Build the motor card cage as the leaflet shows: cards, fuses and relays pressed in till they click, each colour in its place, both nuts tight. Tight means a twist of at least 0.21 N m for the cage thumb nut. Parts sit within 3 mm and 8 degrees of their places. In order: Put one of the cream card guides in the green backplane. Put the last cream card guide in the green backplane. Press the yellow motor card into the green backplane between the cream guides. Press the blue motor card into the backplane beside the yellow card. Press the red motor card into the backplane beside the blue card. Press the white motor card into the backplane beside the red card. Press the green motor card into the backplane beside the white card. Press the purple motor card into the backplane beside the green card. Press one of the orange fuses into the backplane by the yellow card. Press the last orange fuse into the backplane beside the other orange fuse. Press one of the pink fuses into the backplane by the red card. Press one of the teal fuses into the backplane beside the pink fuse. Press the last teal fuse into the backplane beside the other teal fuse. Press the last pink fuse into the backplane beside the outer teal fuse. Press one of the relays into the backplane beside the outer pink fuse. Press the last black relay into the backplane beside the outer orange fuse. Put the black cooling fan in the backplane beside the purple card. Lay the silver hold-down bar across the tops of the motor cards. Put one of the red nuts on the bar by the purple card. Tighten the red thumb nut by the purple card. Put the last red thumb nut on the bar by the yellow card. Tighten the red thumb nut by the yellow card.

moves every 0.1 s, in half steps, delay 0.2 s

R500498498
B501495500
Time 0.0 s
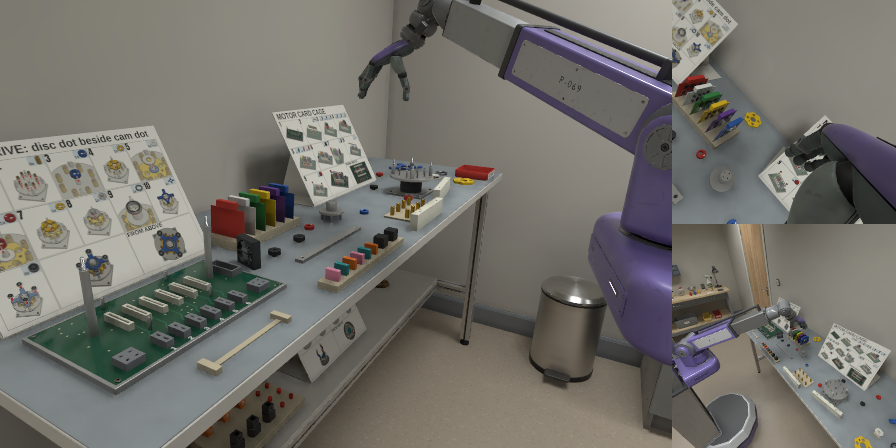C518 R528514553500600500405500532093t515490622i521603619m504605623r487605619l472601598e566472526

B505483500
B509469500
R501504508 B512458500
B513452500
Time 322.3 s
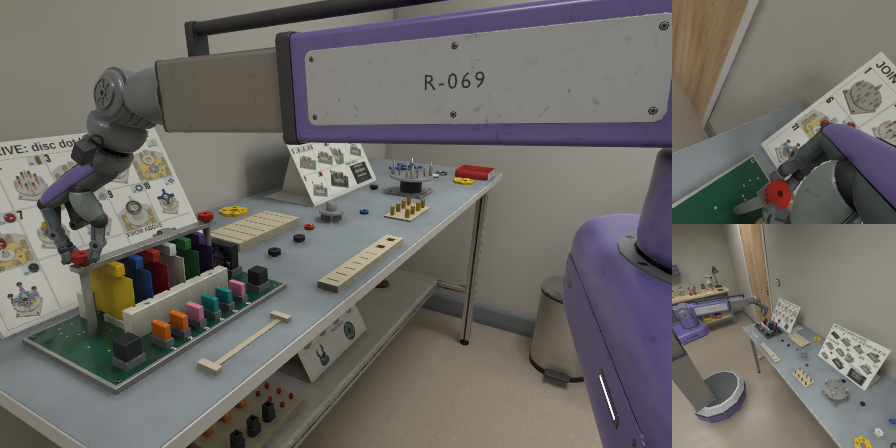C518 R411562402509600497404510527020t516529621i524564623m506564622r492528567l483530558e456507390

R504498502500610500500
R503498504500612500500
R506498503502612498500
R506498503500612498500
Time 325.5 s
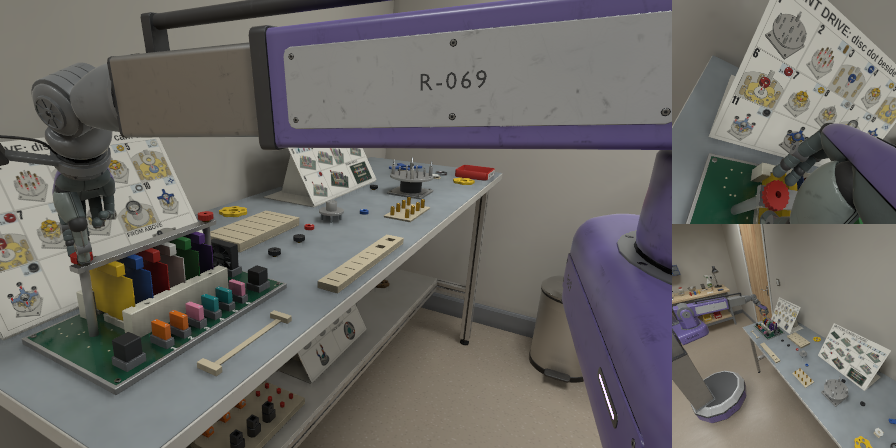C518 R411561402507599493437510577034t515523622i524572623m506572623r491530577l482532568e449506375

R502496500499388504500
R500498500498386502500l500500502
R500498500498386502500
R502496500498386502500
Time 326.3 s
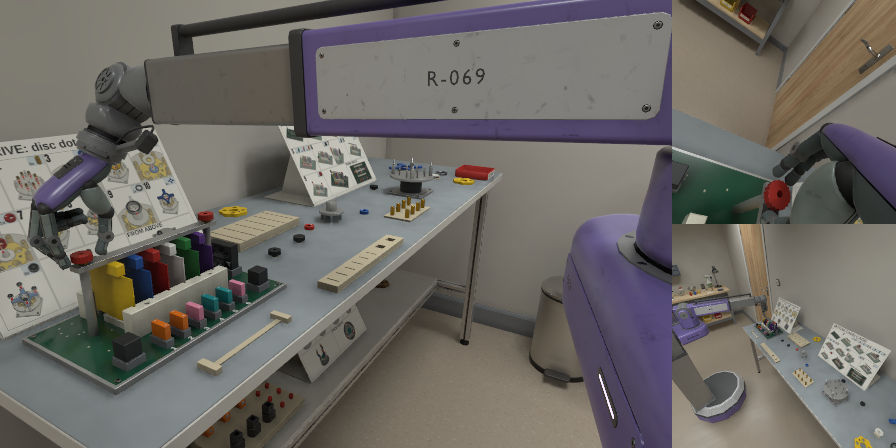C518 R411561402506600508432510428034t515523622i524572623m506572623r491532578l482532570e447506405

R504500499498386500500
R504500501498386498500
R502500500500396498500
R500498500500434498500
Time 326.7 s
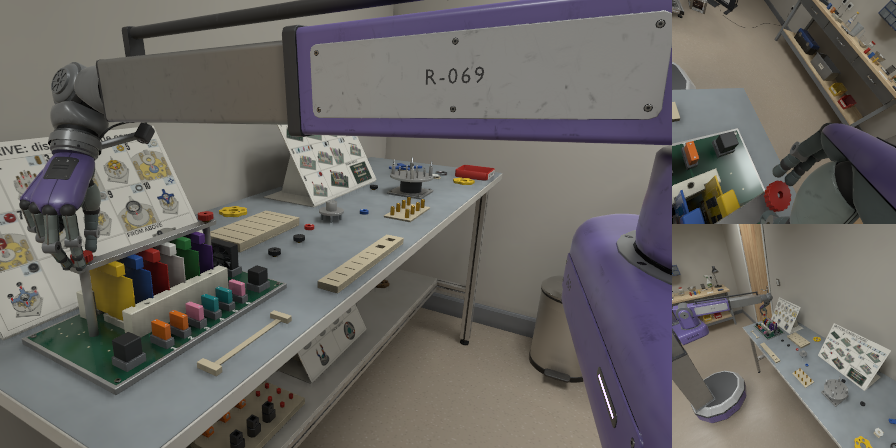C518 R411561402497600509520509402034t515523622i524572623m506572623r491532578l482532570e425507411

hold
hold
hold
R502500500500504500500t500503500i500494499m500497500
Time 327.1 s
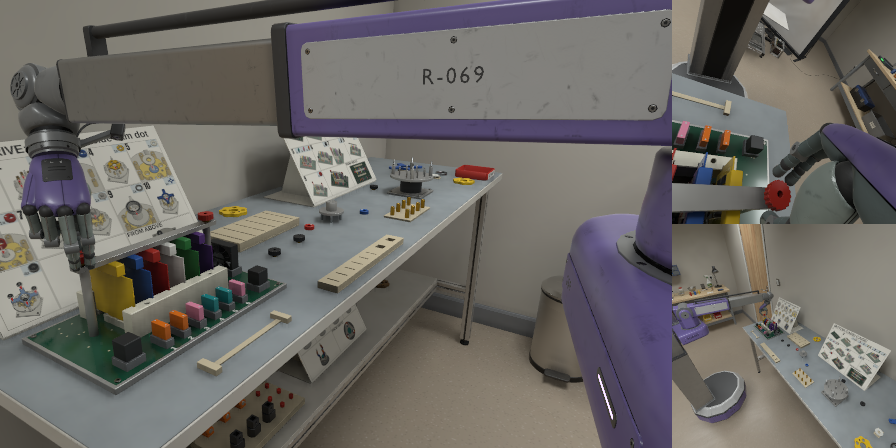C518 R411561402495600508547509412034t515523622i524572623m506572623r491532579l482532570e419507408

R502500500500510500500t500505500i500493500m500496500
R504498501500512500500m500496500
R504498501500512500500t500504500i500496500m500496500
R502498500500512500500t500504500i499493499m500496500
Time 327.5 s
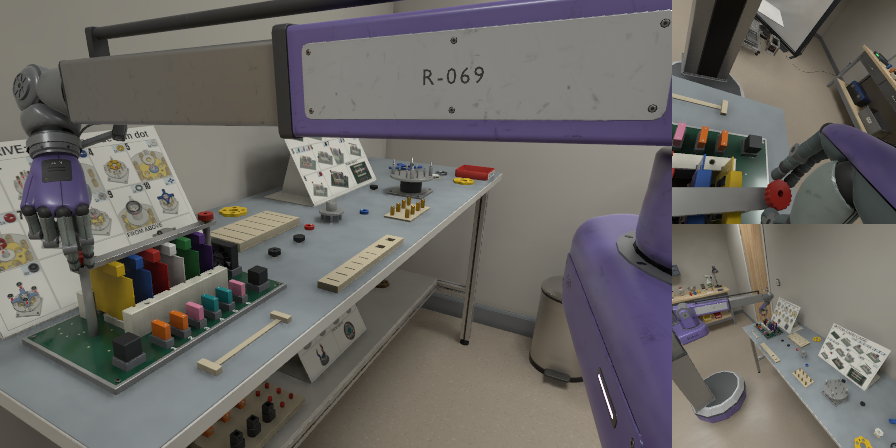C518 R411562402496600508543509410027t515526622i524566623m506569622r491532578l482532570e419507409

R502498498498516500500t500499500i499498499m500496500
R500498498500538502500t501503499i499496499m500499499
R500498500500564502500t502511497i499494499m500497499r500499496l501500498
R500496500500588500500t502517495i499491498m499494498l502499496
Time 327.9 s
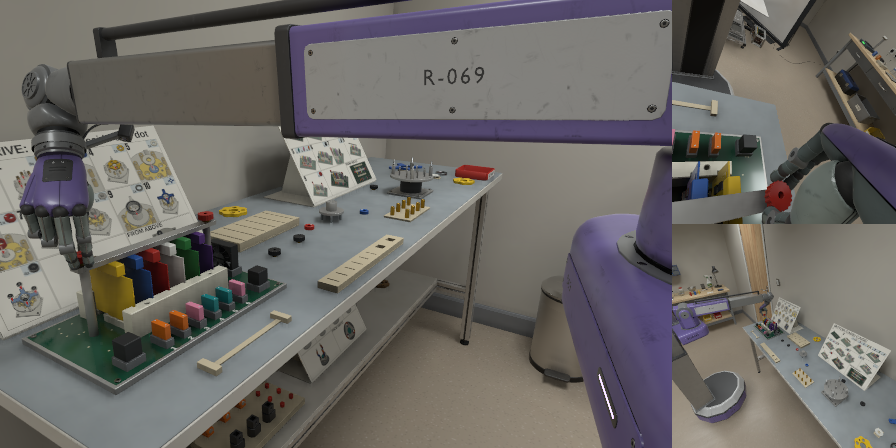C518 R411562402498600508531508405024t514526622i524564623m507566623r491532579l482532570e421507410

R500496500500604500500t502517495i498491498m499494498r500499496
R500498500500610502500t502517494i498489497m499493497r500499496l502499496
R500498502500610502500r500499496l501499496
R500496502500610502500r500499496l501499496
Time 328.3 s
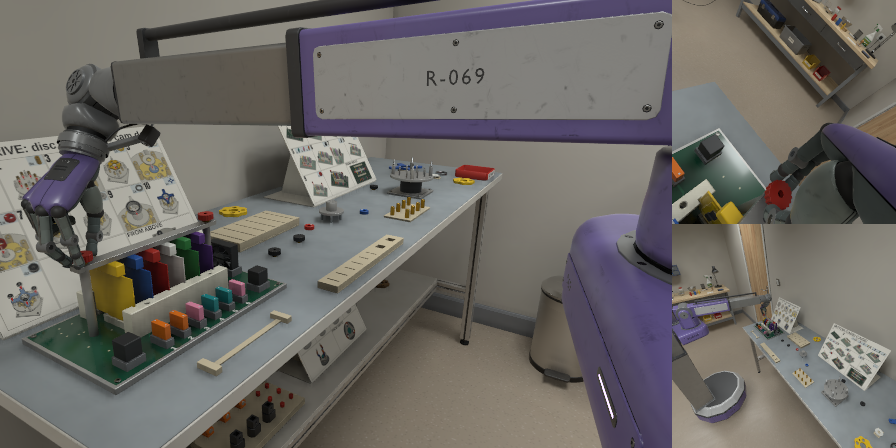C518 R411562402504600508463509408020t514529622i524564623m506565622r491531575l483531566e434507411

R500496502500610502500r500499496l501499496
R500496502502610502500r500499496l501500497
R500496502502610502500r500499496l501500498
R501496504502610500500r500499496l500501498
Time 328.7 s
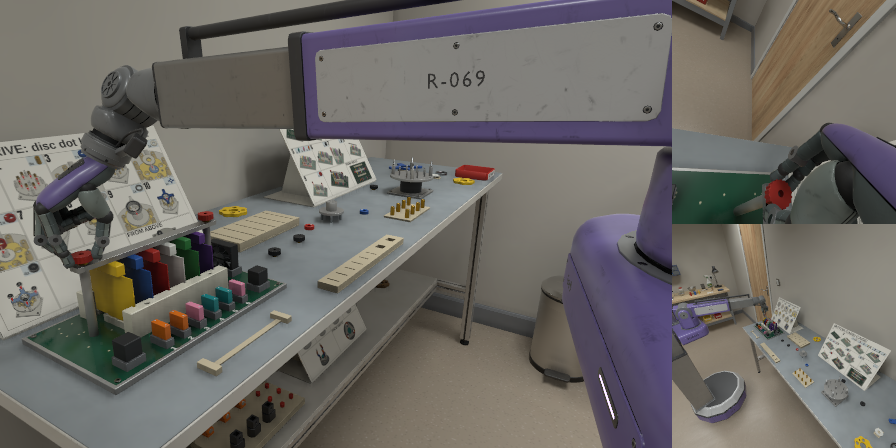C518 R411562402509600501404509475020t514529622i525564623m505565622r492529570l484530560e453507398

R501496504502610500500
R501496504502612500500r500500496l500501499
R504496502500612500500
R504496502500612500500
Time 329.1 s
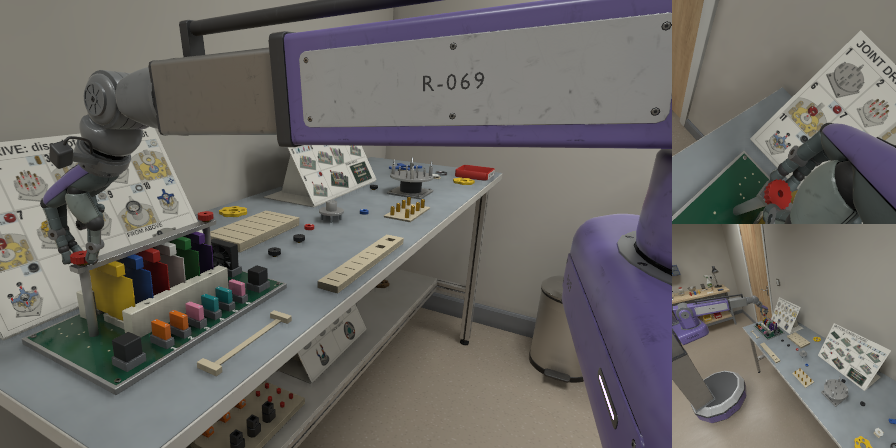C518 R411562402508600495412510546020t515529622i525564623m505565622r492528567l483531558e456507385

R503498504502612500500m501495498r500500497l501500500
R505496505502612498500
R506496503500612498500
R506498503500612498500
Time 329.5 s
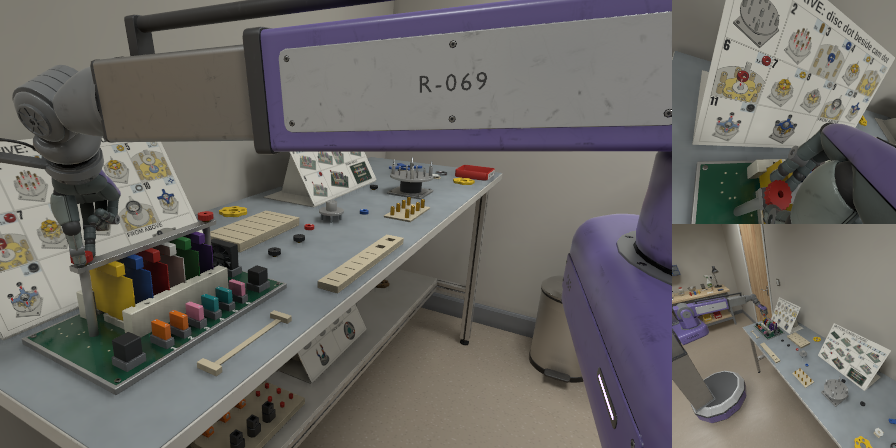C518 R411562402500600491485509599020t514529622i525563623m506564622r492528565l483531557e442507371

R506496503498612498500
R506496501498612498500
R506496501498610498500
R506496501496612498500
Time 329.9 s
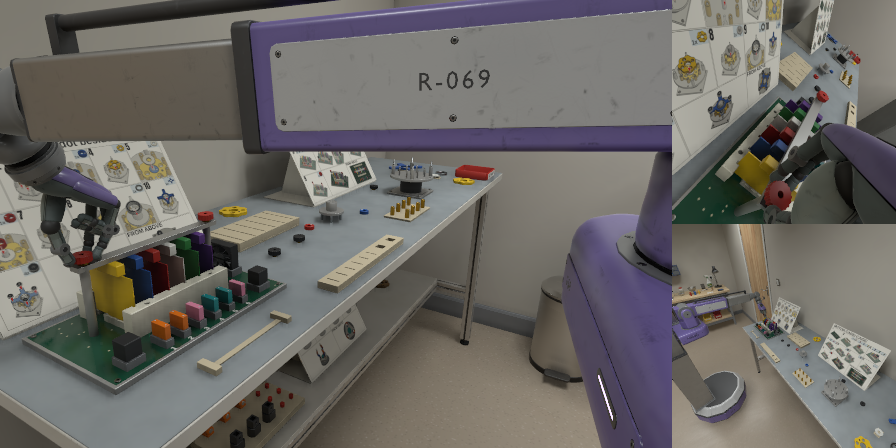C518 R411562402493600493555509583020t513529622i524563623m507564622r492528565l484531557e428507372

R506496499496606498500
R504496499496566498500t505518494
R504496501496524498500
hold
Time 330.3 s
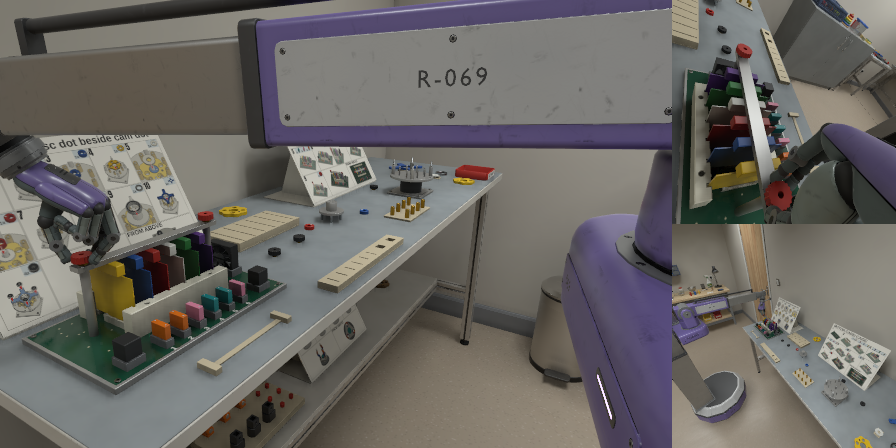C518 R411562402490600500597509520020t513529622i524562623m507565622r492528565l484531557e414507383

hold
R504496501496494499500t504514496i498493499m500496499
R504496501498490498500t501505499i499498500m500499500r500500499
R504496501498488498500t499500500i500500499m500501500r500499500l499500500
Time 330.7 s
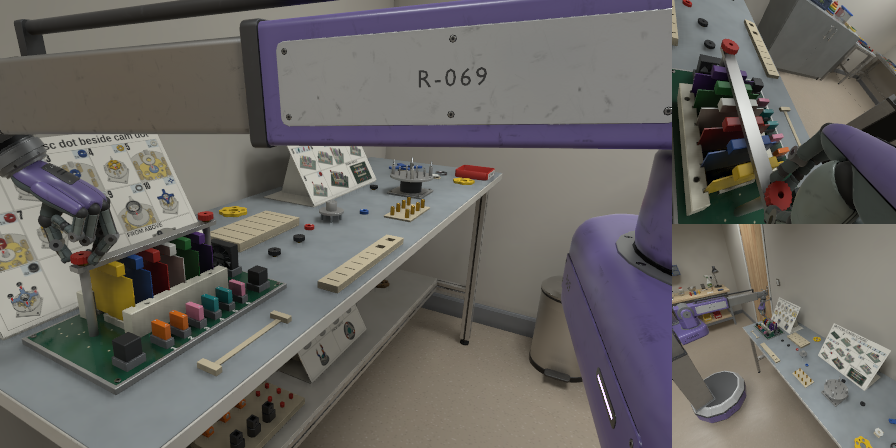C518 R411562402491600500598509516020t514529622i524563623m507565622r492528565l484531557e413507385

R504498501498482498500t499500500i500501500r499500500l499500500
R502496500498460500500t500500499m500501500r500500499l501500500
R502496500500436500500t500500499i500502500m500501500l501500500
R502496500502414498500t500498499i500503500m500503500
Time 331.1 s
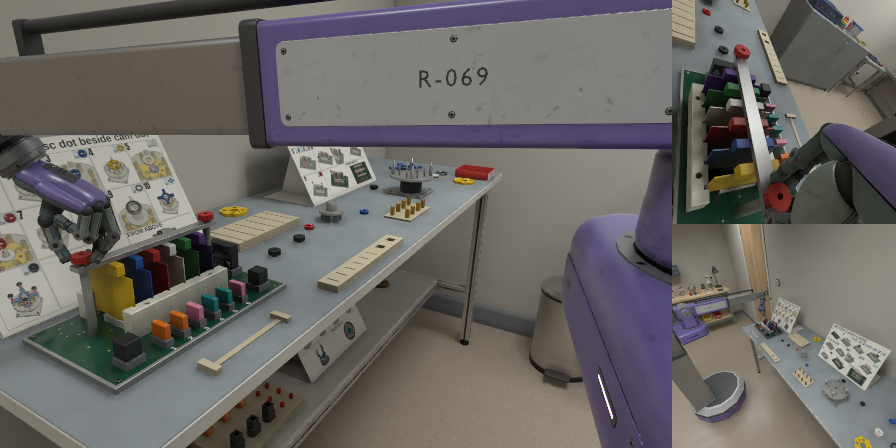C518 R411562403493600498595508529024t514526622i524564623m507566622r492528565l483531556e413507383

R502496500502398498500t500497500i500506500m500505501r500500503l500500502
R502496500502392500500t501497500i500506500r499501506l500500509
R502498500502392500500t501499501l499500507
R500498498502392500500t501500500i500502500m500501500r499503506l499501509
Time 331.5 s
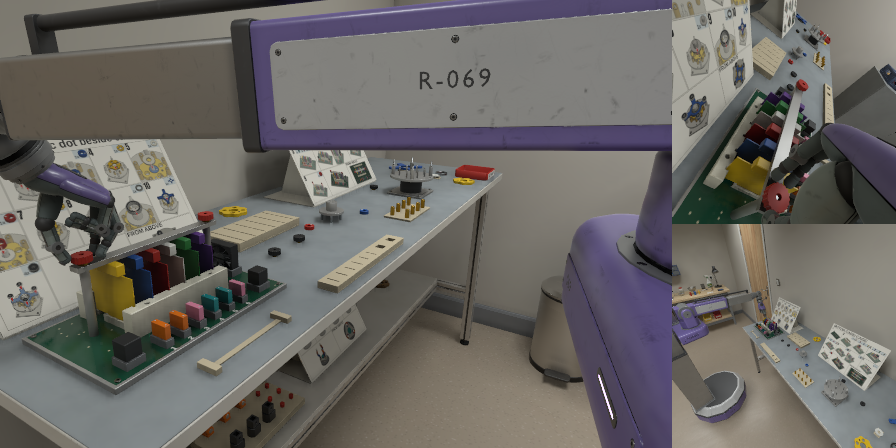C518 R411561403496600495557507582031t514523622i524568623m507570622r492528567l483531557e422507373

R500498498502392502500m500501500r500502505
R502498500502390502500r500502504l500501506
R502498500502392502500r500501503
R502498498501392504500r500500502
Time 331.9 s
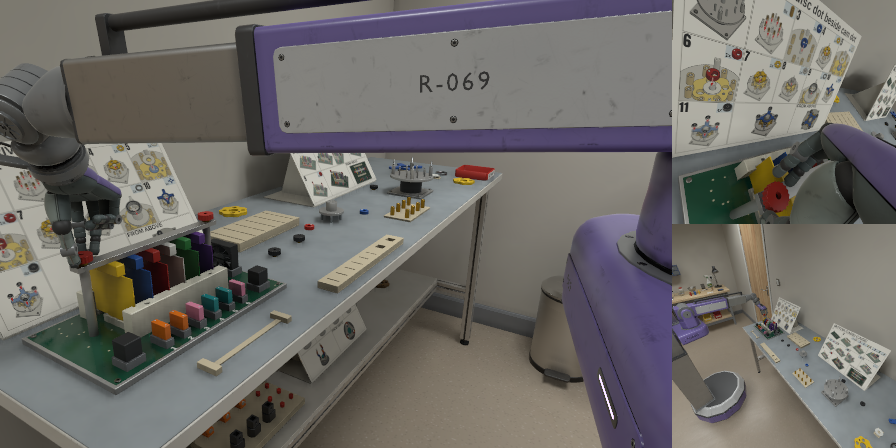C518 R411561403502600494479506598033t515523622i524571623m507571623r492531575l482531567e441507370

R502498498501392504500l500501502
R502498500501392504500
R502498502499394504500
R502498502498392504500
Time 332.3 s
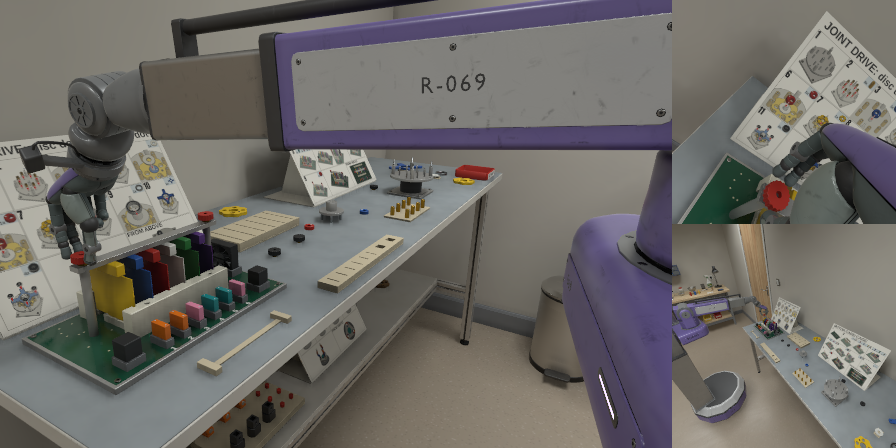C518 R411561402505600499415505552034t515523622i524571623m507572623r492531578l482532570e456507378

R502498500498392504500
R502498500498392504500
R502498498496392503500
R502498500496390503500
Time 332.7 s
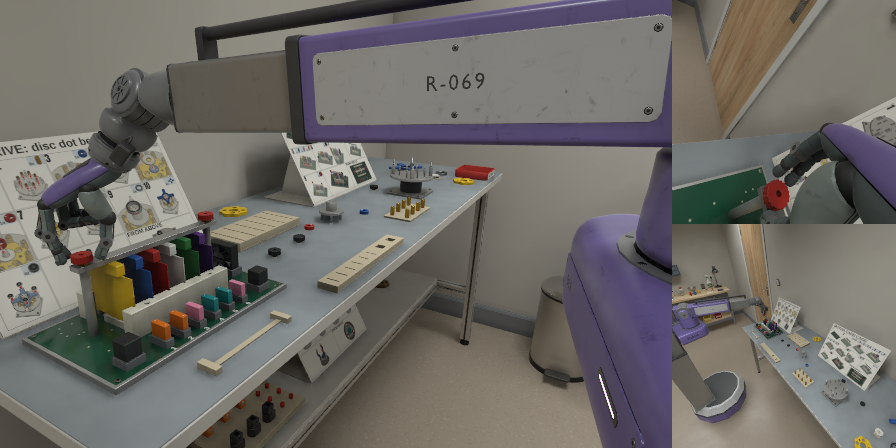C518 R411561402503600502403504474034t515523622i524571623m507572623r492531578l482532570e457508396

R502498500496392501500
R502498500496392499500
R502498500496392499500
R502500500496390499500
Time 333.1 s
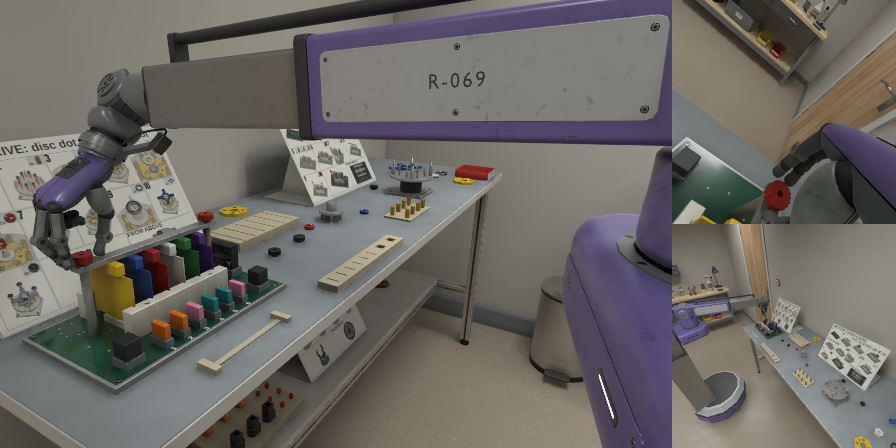C518 R411562402500600502462502408034t515523622i524571623m507572623r492531578l482532570e439509413

R502500500496396498500
R500498500498436498500
R500496500498478498500
hold
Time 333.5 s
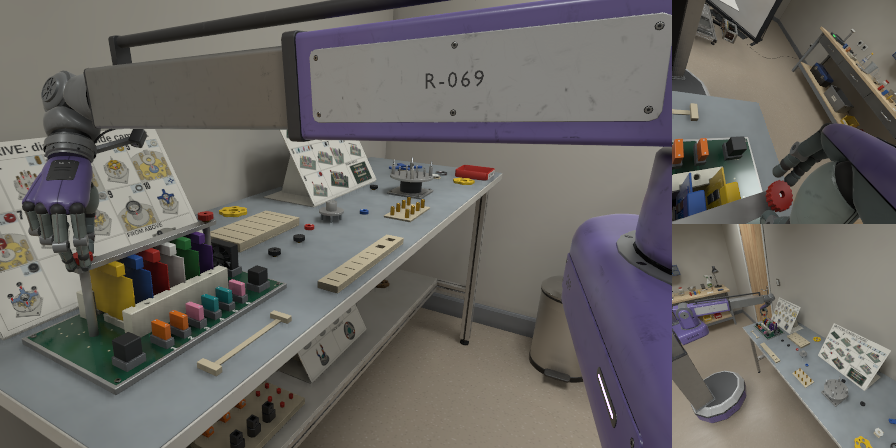C518 R411562402499600500525501403034t515523622i524571623m507572623r492531578l482532570e424509415

hold
hold
hold
R502498498
hold
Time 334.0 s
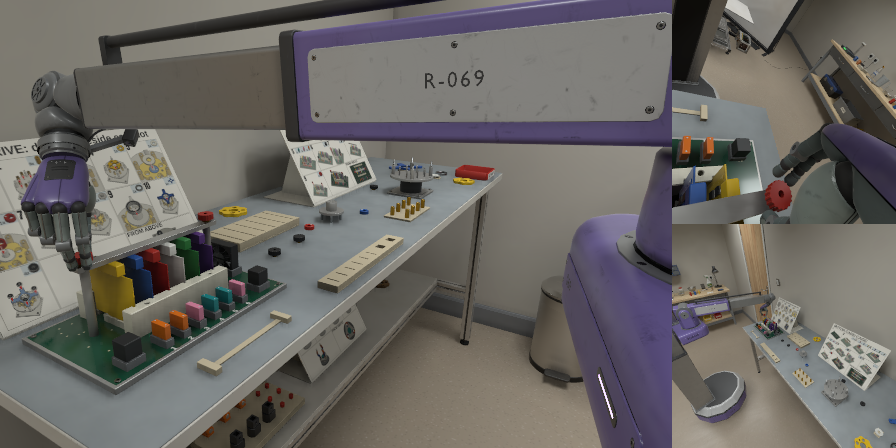C518 R411562402500600500530500404034t515523622i524571623m507572623r492531578l482532570e421510414

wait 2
R502496500500504500500t500503500i499495500m500497500
R502496500500510500500t500505500i499493500m500495500
R502498500500512502500i500493500m500495500
R502498500500512502500t500504500i500492499m500495500
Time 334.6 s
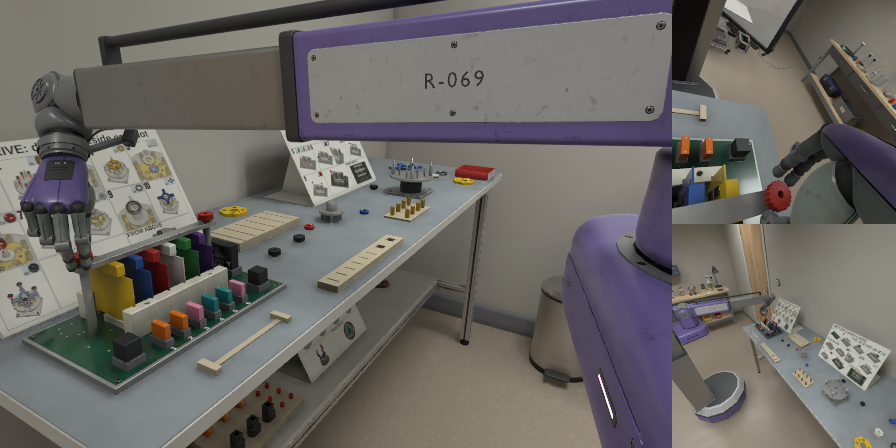C518 R411562402500600500528500404032t515524622i524570623m507571623r492531578l482532570e421510414

R502498498500512500500t500499500i500496499m500495500
R502498498500516500500i500499500m500495500
R502498500500538500500t501506498i499496499m500498499
R502498500500566500500t502520494i498490498m499493497r500499497l501500498
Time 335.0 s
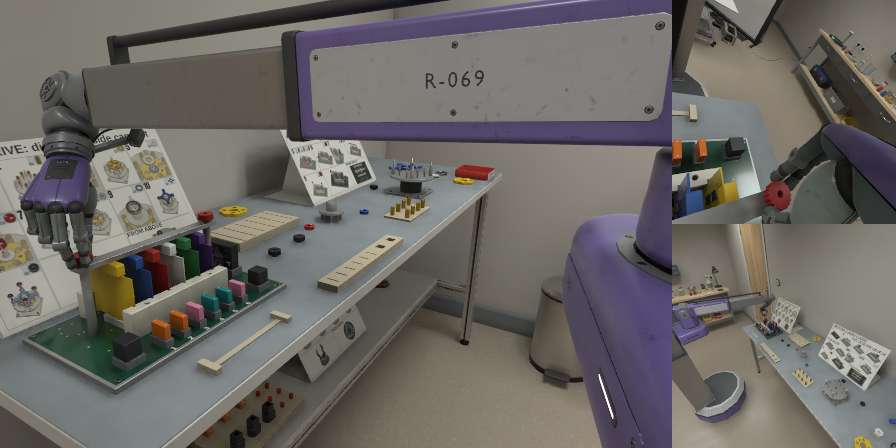C518 R411562402500600500518500402023t515526622i524563623m507564623r492531578l482532570e424510415

R502498500500590500500t503528490i497484496m499487494r500499496l502499496
R502496500500608502500t504532486i497482494m499484492r500499496
R500496500500616502500i497482494r500499496l502499496
R500496502500616502500m499485493r500499496l501499496
